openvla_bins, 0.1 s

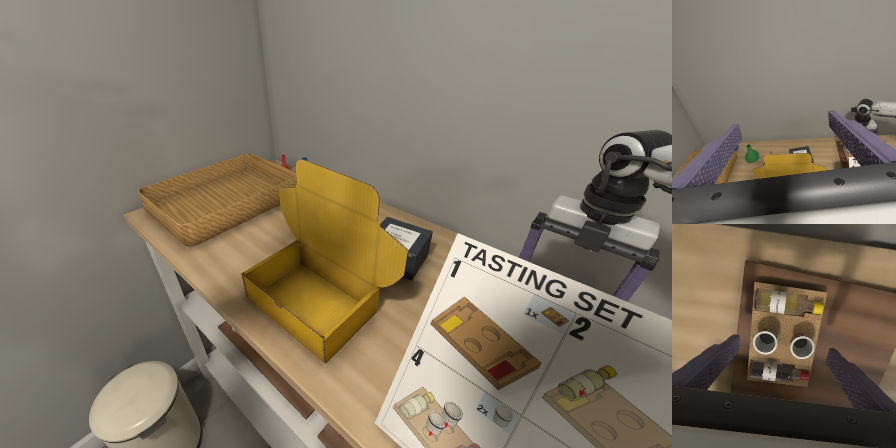R 409 120 567, 1 83 56, 73 38 -57, 128. L -133 -242 194, 58 -21 79, 80 31 -51, 128. Base. Camera 499, 0 -83 -56

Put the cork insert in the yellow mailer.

128 128 128 128 128 128 255 128 128 128 128 128 128 255 128 128 128
